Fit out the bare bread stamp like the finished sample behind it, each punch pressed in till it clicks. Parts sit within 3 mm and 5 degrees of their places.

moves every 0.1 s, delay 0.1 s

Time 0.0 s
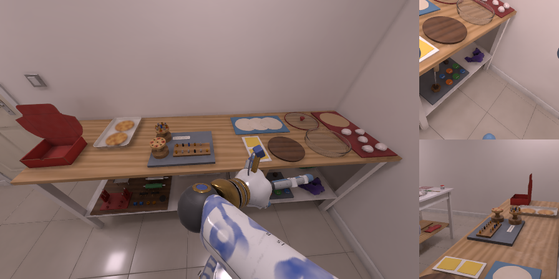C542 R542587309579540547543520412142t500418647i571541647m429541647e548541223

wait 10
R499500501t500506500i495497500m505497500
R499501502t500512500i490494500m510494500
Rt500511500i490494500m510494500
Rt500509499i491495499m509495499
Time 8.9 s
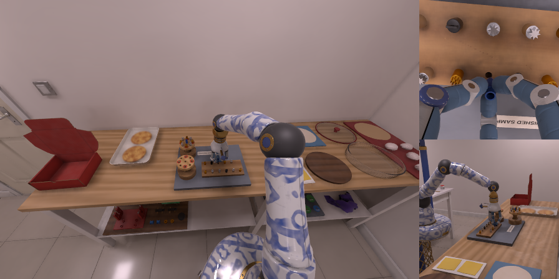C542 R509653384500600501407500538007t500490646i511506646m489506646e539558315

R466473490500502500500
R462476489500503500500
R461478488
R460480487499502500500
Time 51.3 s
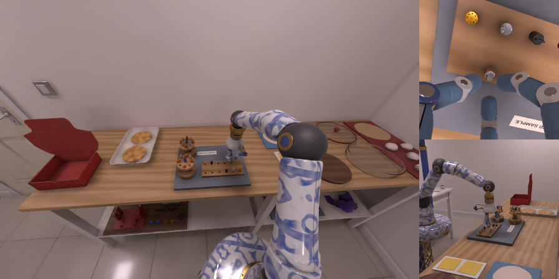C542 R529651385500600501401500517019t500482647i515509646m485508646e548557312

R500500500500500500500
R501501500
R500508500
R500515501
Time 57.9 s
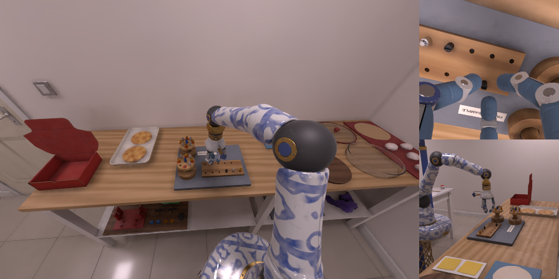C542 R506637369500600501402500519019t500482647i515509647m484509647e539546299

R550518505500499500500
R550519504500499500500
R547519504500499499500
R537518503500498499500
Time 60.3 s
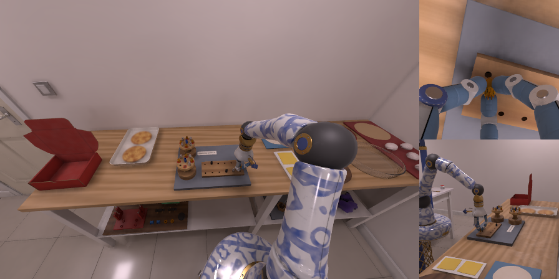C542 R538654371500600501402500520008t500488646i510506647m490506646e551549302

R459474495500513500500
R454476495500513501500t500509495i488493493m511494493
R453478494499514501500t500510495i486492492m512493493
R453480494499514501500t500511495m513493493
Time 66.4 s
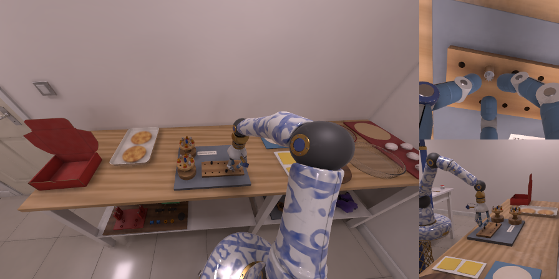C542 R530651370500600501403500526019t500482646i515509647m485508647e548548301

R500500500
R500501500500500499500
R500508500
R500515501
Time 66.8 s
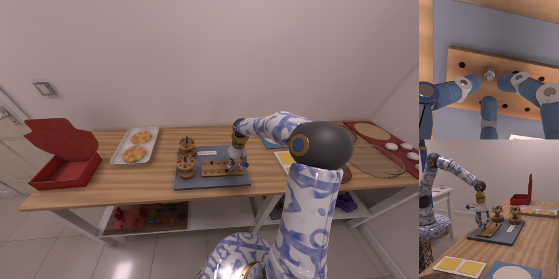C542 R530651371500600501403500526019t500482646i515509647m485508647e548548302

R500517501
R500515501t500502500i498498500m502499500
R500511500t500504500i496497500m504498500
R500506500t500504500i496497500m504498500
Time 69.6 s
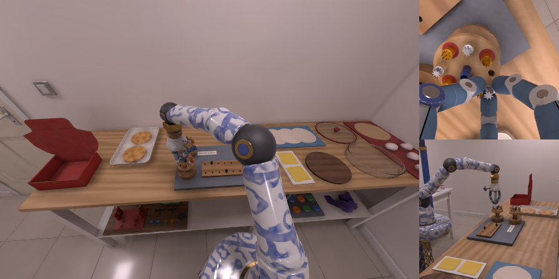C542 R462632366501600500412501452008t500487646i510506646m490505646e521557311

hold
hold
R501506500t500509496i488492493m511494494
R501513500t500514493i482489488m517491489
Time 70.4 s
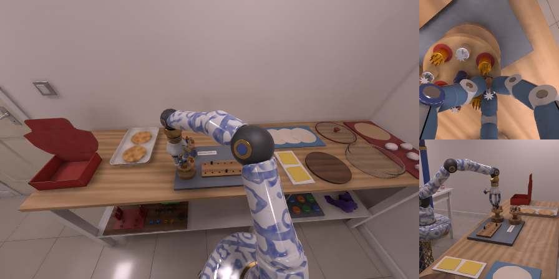C542 R462638366500600501413501451006t500488645i510506646m491505646e521558312

R500510500
R500510500t500516491i479487485m520489486
R500513501t500518490i477485483m522487484
R500515501t500514492i481488487m518489488
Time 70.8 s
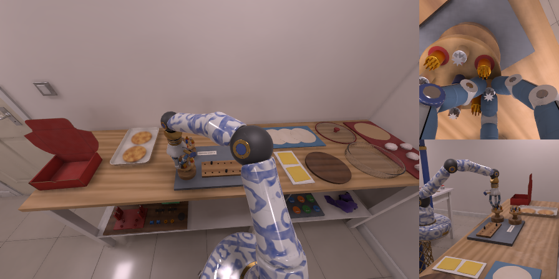C541 R461640366500600502413501451006t500489645i510506646m491506645e520559313

R500515501t500504498i493495497m506496497
R501514502t500499501i500500501m500500501
R502506502t500498501i501501501m499500501
R502499502t500497501i502501501m498501500
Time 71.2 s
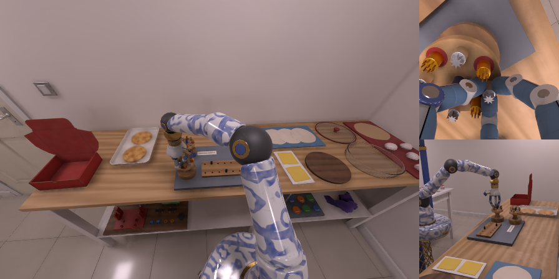C541 R461641366500600502413501451008t500488645i510506645m490506646e520559314

R501497501t500497500i503501501m498501500
R500497500t500497499i503501500m498501499
R500496500t500497500i502501500m498501500
R500497500t500499500
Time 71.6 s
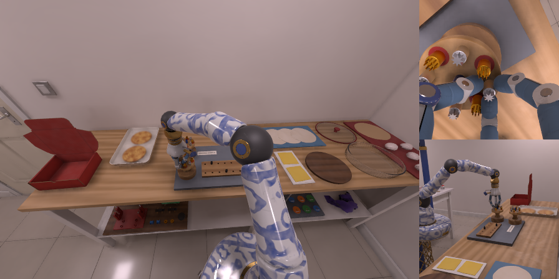C542 R462640366501600501413501451014t500484645i513507646m488507646e521559313

Rt500501500
hold
hold
R500488500
R501477499t500497500i503502500m497502500
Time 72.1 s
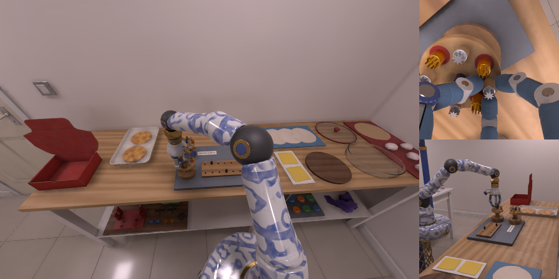C542 R462639366501600501413501451015t500485645i514508646m487508646e521558312

R502474499504503502500t500491501i508505500m491505500
R503477500508506504500t500485501i513508500m487507500
R506478502511507505500t500482501i516509500m484509501
R509479504513507506500m488507501
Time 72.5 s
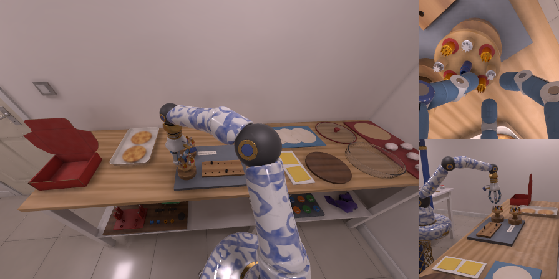C542 R462629366498600507411501455031t500476646i520512646m480512646e523553307

R514480506513507506500t500492500
R517482508512508507500t500497500
R521484511512508508500
R524486513512507508500
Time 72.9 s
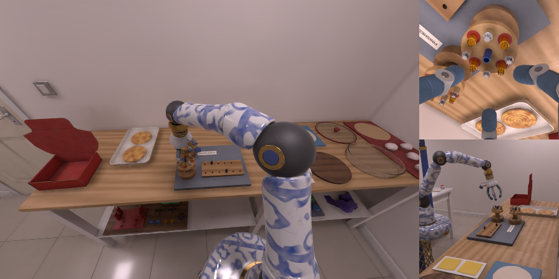C542 R467621369490596526406500466058t500463646i532518646m468518647e529545295

R527488514512507507500
R530491516511507507500
R530493517510506507500
R529495516509505507500
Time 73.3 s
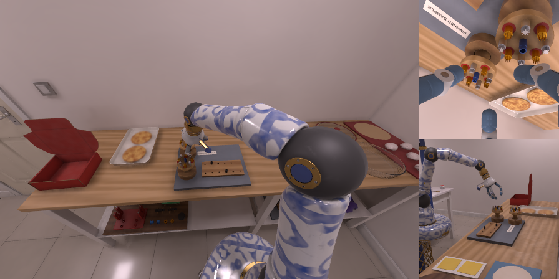C542 R480615377483587546403493476058t500462646i532518646m468519647e536538282

R524497513507504505500
R518498510505503504500
R510500505503501502500
hold
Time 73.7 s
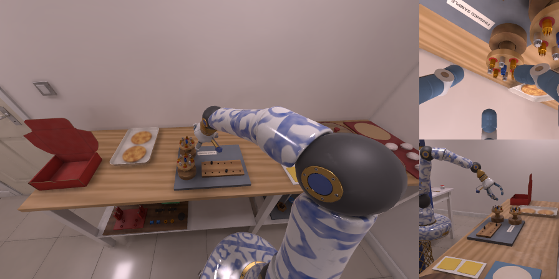C542 R489614382479581554403488480058t500462646i532518646m468519647e537537279

hold
hold
hold
hold
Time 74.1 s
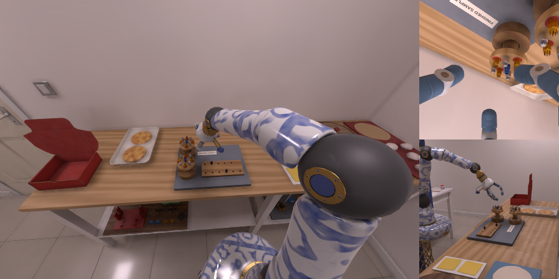C542 R490614382479581555403488480058t500462646i532518646m468519647e538537278

hold
hold
hold
hold
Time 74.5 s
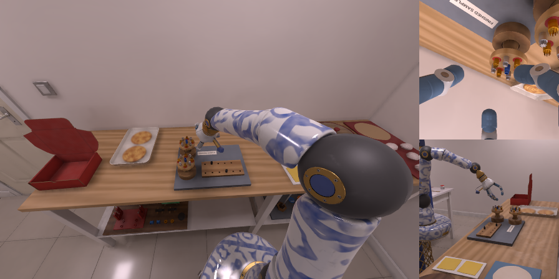C542 R490614382479581555403488480058t500462646i532518646m468519647e537537279

hold
hold
hold
hold
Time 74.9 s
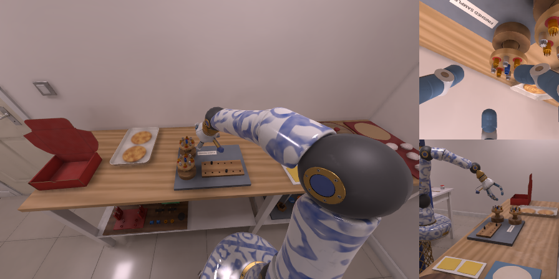C542 R490614382479581555403488480058t500462646i532518646m468519647e537537279

done
